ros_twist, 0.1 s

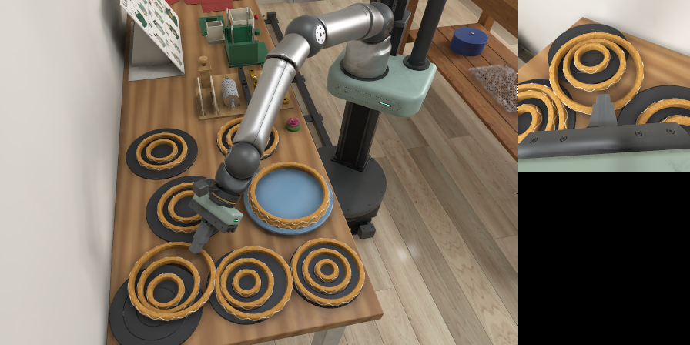R 898 -97 846, 71 -15 -69, -21 -98 0, 0. Camera 1236 255 1621, -58 -33 -75, -49 87 0

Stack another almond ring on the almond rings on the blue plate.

twist: {linear: {x: 0.000, y: 0.000, z: 0.000}, angular: {x: 0.00, y: 0.00, z: 0.00}}
gripper: {position: 0.000}
